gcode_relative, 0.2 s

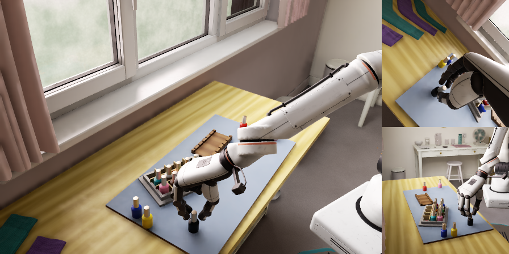R 324 529 77, 0 0 -100, 78 63 0, 20, tips 21 44 176, 34 85 178, 9 86 178, -14 57 94, -31 56 84. Camera -210 923 782, 69 -48 -54, -55 -83 3

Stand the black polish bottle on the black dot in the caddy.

G91 G1 X-0.1 Y-0.2 Z-1.6 A0.0 B0.0 C0.0 S13.2
M100 (thumb) 0.1 2.3 0.0
M100 (index) 0.1 -3.3 0.1
M100 (middle) 0.0 -3.5 0.0
